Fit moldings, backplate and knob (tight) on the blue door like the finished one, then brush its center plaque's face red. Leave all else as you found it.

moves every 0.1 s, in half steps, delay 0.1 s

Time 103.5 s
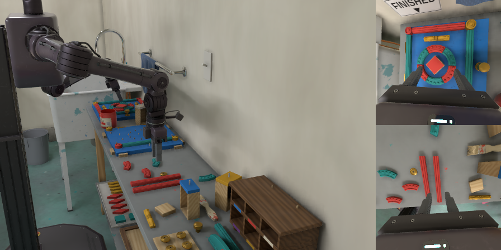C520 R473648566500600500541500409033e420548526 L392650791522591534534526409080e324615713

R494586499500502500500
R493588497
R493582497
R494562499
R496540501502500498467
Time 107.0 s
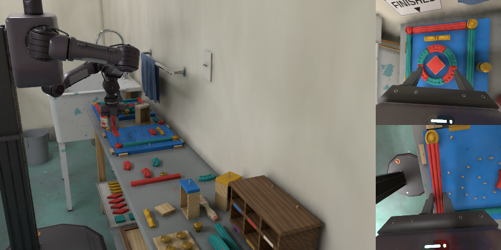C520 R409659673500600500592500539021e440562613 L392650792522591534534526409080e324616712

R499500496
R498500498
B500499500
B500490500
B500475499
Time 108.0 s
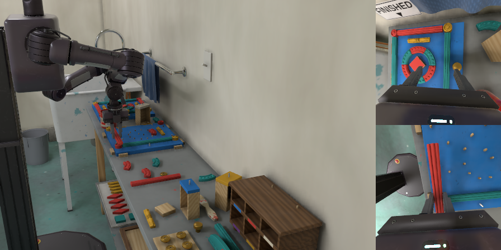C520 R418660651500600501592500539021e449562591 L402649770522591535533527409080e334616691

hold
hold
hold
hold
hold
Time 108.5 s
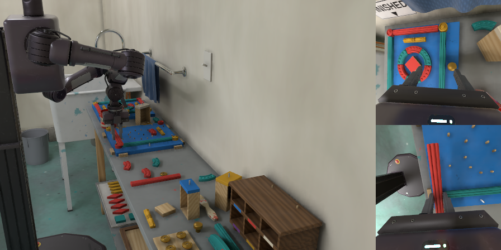C520 R417661652500600500592500539021e449562591 L401651771523591534533525409080e334615691

hold
hold
hold
hold
R519474505 L513492508496500499505
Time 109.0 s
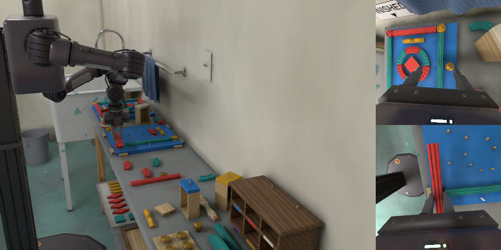C520 R418661651500600500592500539021e449562591 L402650770522591534533526409080e334615691

R536446509 L533484517494500499500
R518418499e512430500 L547480527492500499500
R488410486500498500500e509406507 L549480533490500499500
R475444483e503434508 L539480529490500499500
R478490487 L527484520494500499500
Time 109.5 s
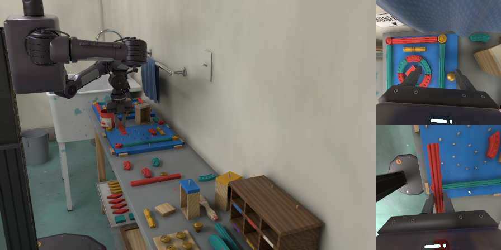C520 R421645651500600501592499539021e451548590 L411647776523593528533519408085e347612698

R487506492 L515490508
hold
L499496496500500500500
hold
hold
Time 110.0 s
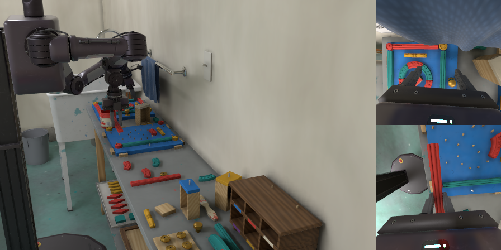C520 R418644650500600500592500539021e451546590 L415645779523594525533516407085e353610701

hold
hold
R501498496 L499496494
R501500494
hold
L499498496
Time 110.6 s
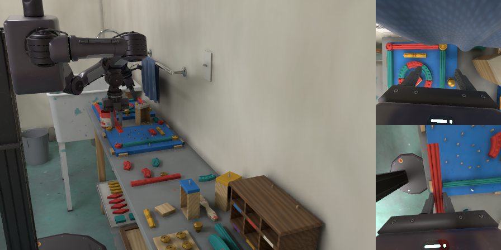C520 R419644649500600500592500539021e451546590 L415645779523594525533516407085e353610701

hold
hold
R499502496 L497500496
R499514496e500518500 L499512496e499510504
R500532498e500534502 L500530498e499528506
R500544498e498544502 L498542498e499540506
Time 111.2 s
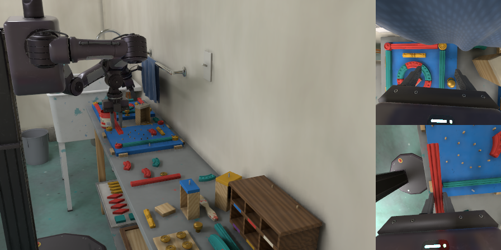C520 R419648649500600500592500539021e451550590 L416649779523594525533516407085e352613701

R500546498e498546502 L498544498e497542505
R498540498e500544502 L500540498e499540504
R498528498e500534500 L499526496e505534503
L499508496
hold
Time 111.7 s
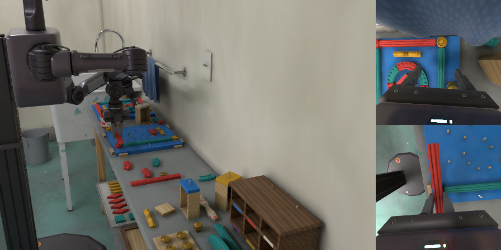C520 R419657649500600500592500539021e451560590 L416659779523594525533516407085e353623701

hold
hold
hold
L524502498493498505500
L553506500485496510500
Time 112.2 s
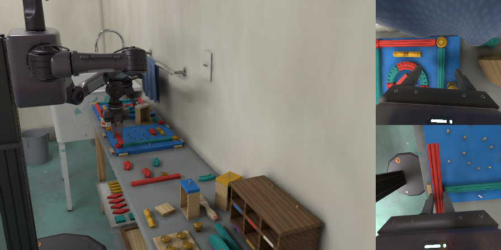C520 R418657649500600500592500539021e451560590 L417659779522595523534514407085e354621702

L569506500482496513500
L568506498482496513500
L561502487483498511500
R497498496 L553500474487498508500
L544502459493500505500
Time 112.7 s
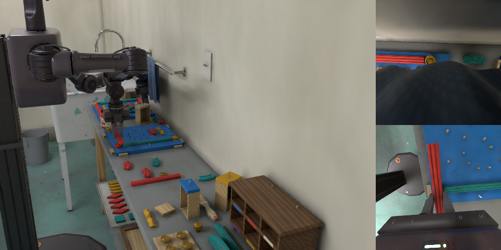C520 R419657649500600500592500539021e451560590 L434661778511599508535504407085e367610711

L535502450497502505500
L529502447497500505500
L529500447496500503500
L529502447496502503500
L527502448
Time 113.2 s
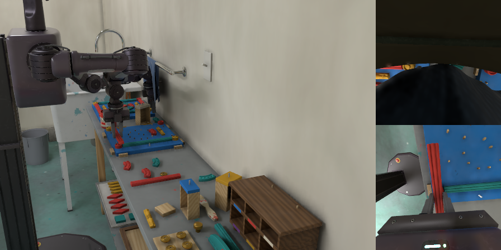C520 R419657649500600500592500539021e451560590 L444663763507600503535501406085e374609706

L527500449498500502500
L522502456496500503500
L512500474
L502498490
hold
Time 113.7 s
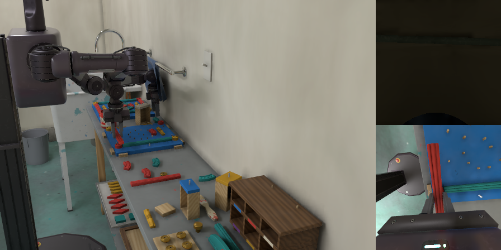C520 R419657649500600500592500539021e451560590 L449663755505600501535500406085e377610703

hold
hold
hold
hold
hold
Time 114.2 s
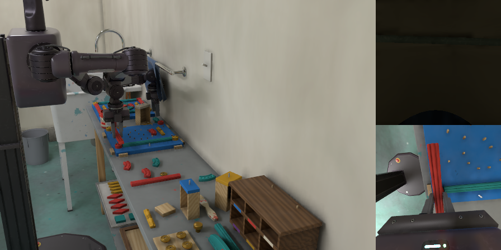C520 R419657649500600500592500539021e451560590 L449663755505600501534499406085e377610703

hold
hold
hold
hold
hold
L499524496
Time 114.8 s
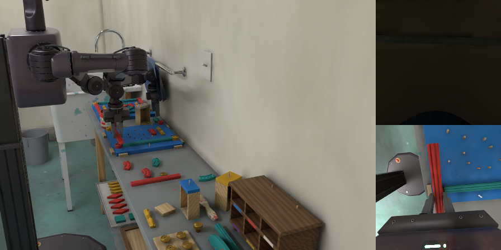C520 R419657649500600500592500539021e451560590 L449663755505600501534499406085e377610703

L502550498
L500552498
L498536498502500500460
L497518496502502500460
L497502496500500500460
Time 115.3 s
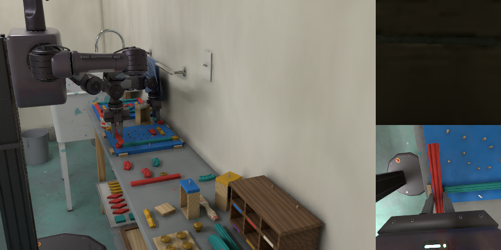C520 R419657649500600500592500539021e451560590 L450675755505600502534500406081e375609705

L497498496500500500460
L497498496500500500490
L498498498500500500490
L499494496500500500490
L499474496
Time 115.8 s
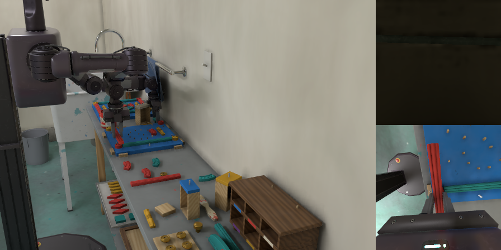C520 R419657649500600500592500539021e451560590 L450674755505600502534500406074e375609705

L499454496
L501444490
L503448479502498500500
L508466458504494497500
L515488435504492497500
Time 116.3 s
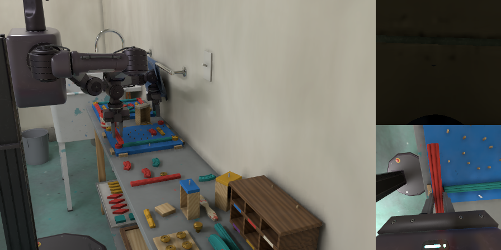C520 R419657649500600500592500539021e451560590 L451663753506600503535501406074e377610702

L519498426504492499500
L519498424504492497500
L515496423506492497500
L511496424505496495500
L498494419507506491500
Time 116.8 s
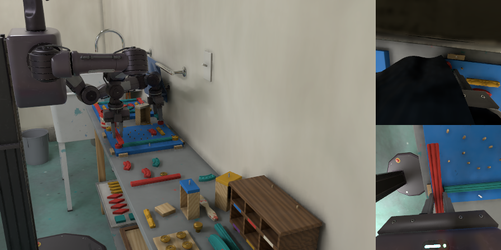C520 R419657649500600500592500539021e451560590 L456663733508599508542504410074e375618690

L484492418508516489500
L470488418508528487500
L462486421508534485500
L465488430506532485500
L471492444504526487500
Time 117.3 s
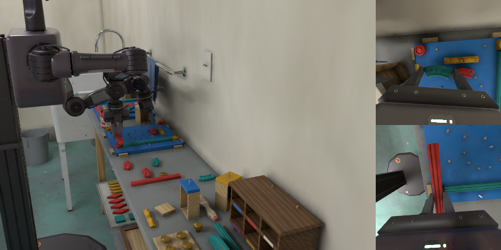C520 R418657649500600500592500539021e451560590 L448660709524596512520507402074e359629672

L483496470501514494500
L494498489500504498500
hold
hold
hold
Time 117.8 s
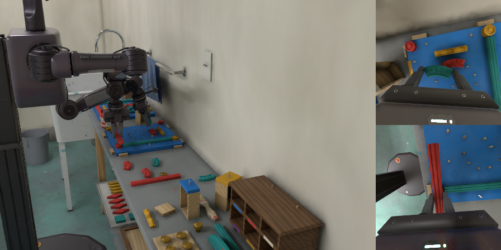C520 R419657649500600500592500539021e451560590 L446659705528595511514507401074e356630668

hold
hold
hold
hold
R500496498 L500496500
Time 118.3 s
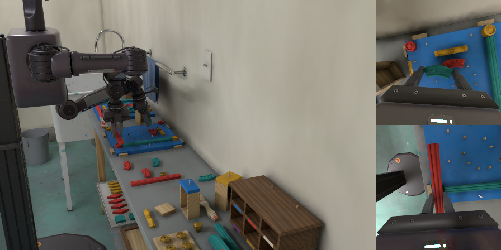C520 R419657649500600500592500539021e451560590 L446659705528595511514507401074e356630668

R500490498e500492500 L500488500e511488504
R498478498e500480500 L500476498e509476505
R498466498e500468500 L497464496e505464505
R498456498e500458500 L497456496e504458501
R498446498e502454498 L498446498e510456497
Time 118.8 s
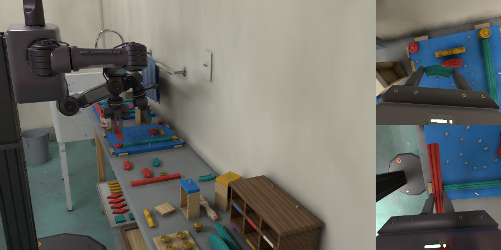C520 R419652649500600500592500539021e451555590 L447653705528595511514507401074e357626668

R498448498e502456498 L498448498e510456497
R500456498e500458500 L498456498e505458503
R500460498e500460500 L500460498e501460506
R498462498e500464500 L500462498e501460506
R498460498e500462500 L498460498e501460506
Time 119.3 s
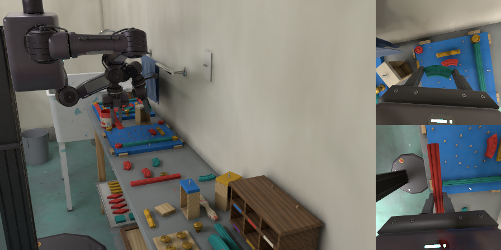C520 R419638649500600500592500539021e451541590 L447640705528595511514507401074e358612667

R498458498e500460500 L498458498e503458506
R497458496e500460500 L498458498e503458506
R497460496e500462500 L498460498e501458506
R500460498e500462500 L498458498e501458506
R500456498e500460500 L498456498e503458504
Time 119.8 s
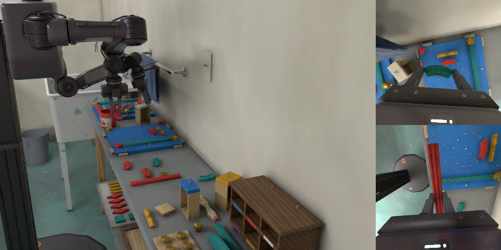C520 R419627649500600500592500539021e451530590 L446629706528595511514507401074e357601667

R498458498e500460500 L498456498e505458503
R498460498e500460500 L500458498e503458506
R498464498e500462502 L500464498e499460510
R500474498e498470502 L498476498e494464515
R500488498 L498488498e496480513
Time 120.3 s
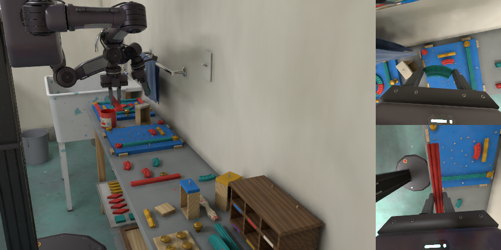C520 R419617649500600500592500539021e451521590 L447619706528595511514507401074e357592667

hold
hold
hold
hold
hold
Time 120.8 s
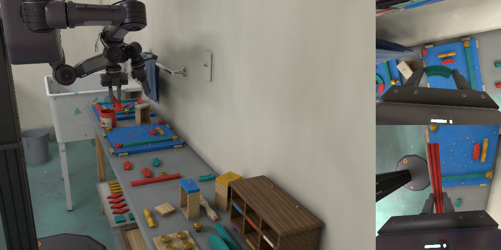C520 R419617649500600500592500539021e451519590 L447619706528595511514507401074e356590668

B500506500
R498498498 B500518500
B500532500
R493498509498500500500 B500541501
B501544501
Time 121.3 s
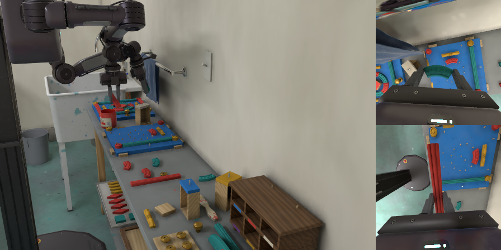C520 R416617656500600501592500539021e448519597 L443618713528595511514508401074e354590675

B501540501
B500529501
B500514500
hold
hold
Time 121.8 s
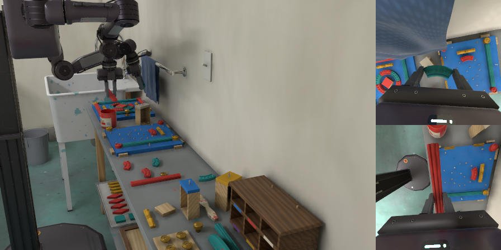C520 R409617673500600500592500540021e442519613 L436619730528595510515507401074e346590692

hold
hold
hold
hold
hold
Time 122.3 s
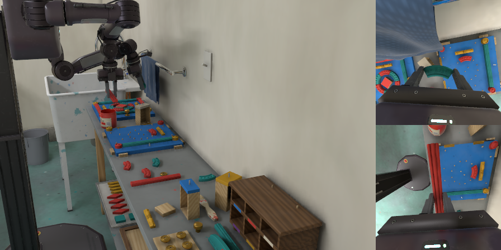C520 R409617672500600500592500540021e442519613 L437619729528595511515507401074e347590691

hold
hold
R499526496 L497508496500484502500
R498556500 L496520501498464502500
R496580501 L494528501498450502500
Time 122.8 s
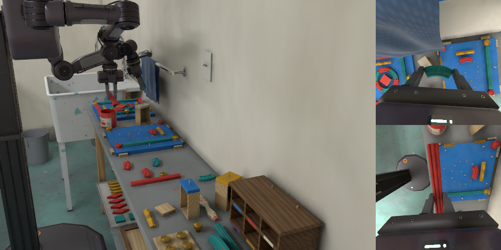C520 R409621672500600500592500540021e441520614 L437620728526596513523507403074e346590693

R498594500 L494530501498442502500
R498604498e482556517 L491528497496438503500
R498604498 L489522496496438503500
R498600498 L487516492496438503500
R497596496 L485510492496438501500
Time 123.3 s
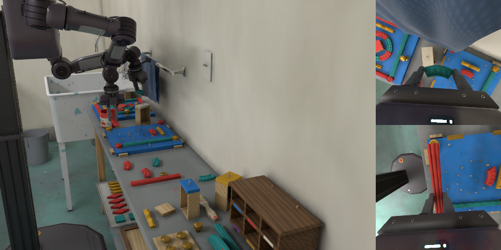C520 R409648673500600499592501540021e437535618 L435628729513597522572506430074e341590703

R497578496 L482504490496438501500
R498554498 L482500490496438501500
R498526500 L482498489496438501500
L480498489496438501500
L482500489496438499500
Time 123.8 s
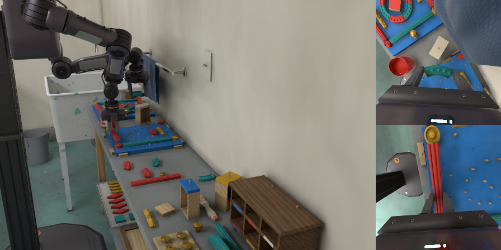C520 R409664673500600500592500540021e431547620 L430629726498598521599504489074e342589704

L482500489496438499500
R500498498 L482498489496438499500
L482498487496438499500
L482498487497438496500
L484498488497438496500e501502490
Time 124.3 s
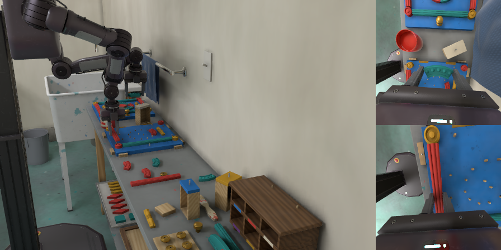C520 R409664673500600500592500540021e431547620 L426629724490599513591503542074e342589703

Re501494504 L482500489497438496500
L482502487497438496500
L482506487499438496500
L482510487499438496500
L480516487499438496500
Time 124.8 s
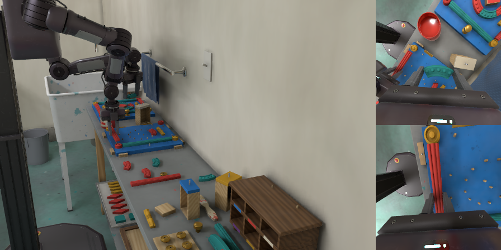C520 R409664673500600500592500540021e432546621 L421631721488599505551502586074e340590701

L478518487499438494500
L476522485501440494500
L476524485501440496500
L476526485501438496500
L478526487503440495500
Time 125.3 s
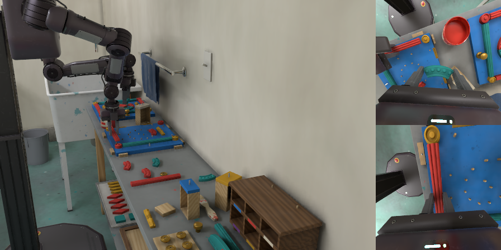C520 R409664673500600500592500540021e432546621 L414638717493600498488501599074e332592698

L482522489504452497500
L484516490502466498500
L491506495500482500500
L495500497500494500500
hold
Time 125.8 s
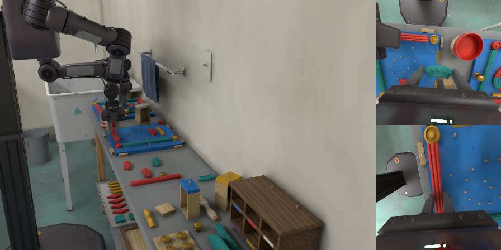C520 R409664673500600500592500540021e431546621 L412641716495600498461500592074e329592697

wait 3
R498498498
L498500500
R498498498
hold
hold
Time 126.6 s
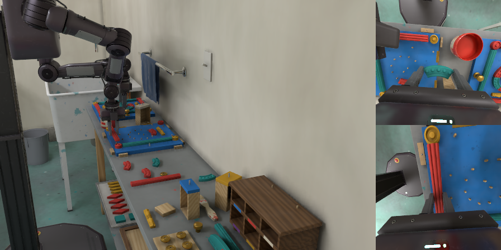C520 R409664673500600500592500540021e431546621 L411642716495600498461500592074e329592697

R498512498
R497526496
R497526496
R500518498
R498510498e493514497
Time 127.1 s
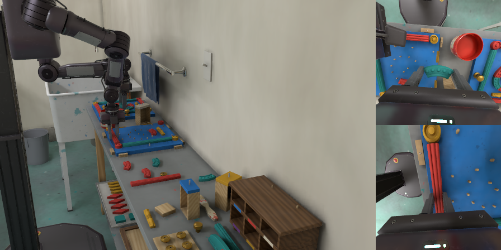C520 R408669673500600500592500540021e430549621 L411642716495600498461500592074e329592697

hold
R499500496
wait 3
R500500498500500500510
R498500498500500500506
hold
hold
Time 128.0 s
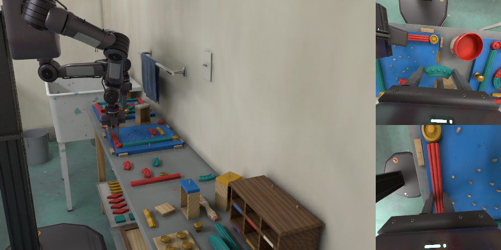C520 R408670673500600500592500540021e429551621 L411642716495600498461500592074e329592697

R500500498
hold
R501482496 L498498498500508502500
R501450494 L498496498501524504500
R510432474500502500512 L498496498503538504500
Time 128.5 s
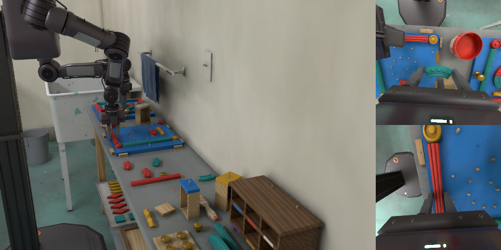C520 R408665672500600500592500540027e431548619 L411641716493600498469499595074e329592697

R525436438500506500500 L498496498503550506500
R539458407500508500500e550456418 L498494498503558506500
R548484390500510500500e541466409 L498494498503560506500
R550500385500510500500e531480394 L496496501505560505500
R547506384500508500500e518494378 L498496502505560505500
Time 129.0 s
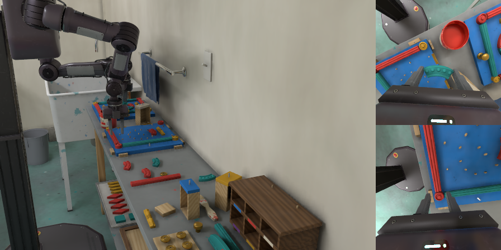C520 R419656648500600500595500533039e443539596 L411641717489599507522496597074e328591701

R548506386500508500500e506496376 L498496502505558505500
R548506386500510500500e494496376 L498494502507558503500
R548504386500510500500e484492381 L498494502507560503500
R548504386500510500500e475490388 L498496502507560503500
R539514407500508500500e473498417 L500496502506558501500
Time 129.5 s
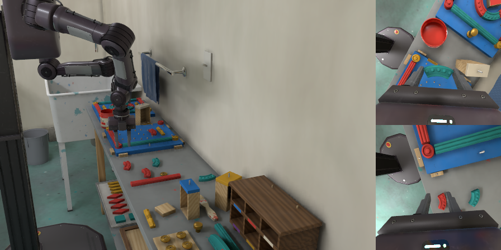C520 R433657617500600501597500524039e441537562 L411640717492598518572493569074e325591705

R524534442e485508466 L503496504508558501500
R510536474e496514499 L503496504508560499500
R503516495e499510504 L501498506506560499500
L501498504506558499500
R498498500 L502494502506558497500
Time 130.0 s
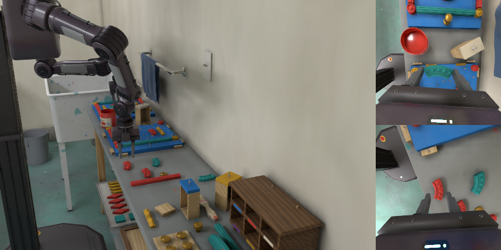C520 R437663609500600500597500523039e438538558 L412639718506596526598489519074e318589709

R498498498500502500500 L502494498505558495500
L502496500507558495500
L504496499507558495500
L504496499505560495500
L502496500503558493500
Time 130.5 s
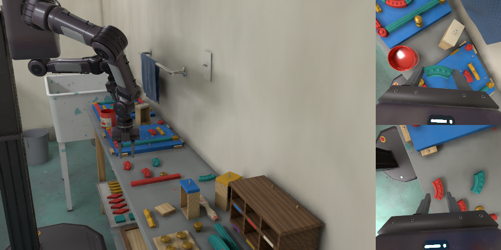C520 R437663609500600500598500522039e438538557 L414638718522594524594486468074e312588710

L501496496503556493500e483502478
L501496496503550493500
L502496498501540496500
L500498498500526498500
hold
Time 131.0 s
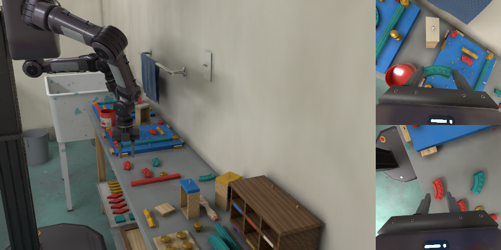C520 R437663609500600500598500522039e438538557 L415637717536592512567483428074e307588703

R498500500
hold
L498498500
hold
hold
R498498502 L498498502
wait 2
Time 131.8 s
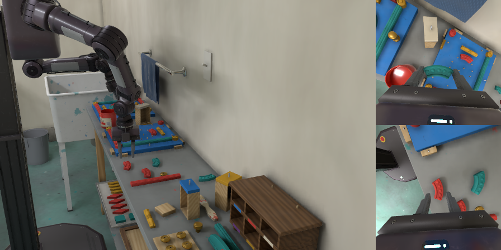C520 R437663609500600500598500522039e438539558 L415637717536593512567483428074e307588703

hold
Le503496518
Le505494534
L498500500500502500500e506492538
Le507494533
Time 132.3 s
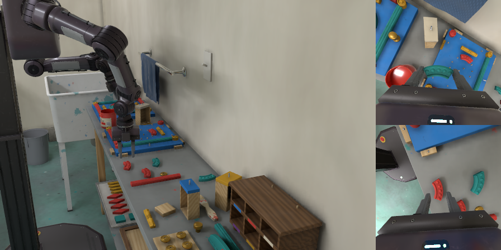C520 R437663609500600500598500522039e438538558 L415637717536592512567483428074e307587709

hold
hold
hold
R498528498
R500554500
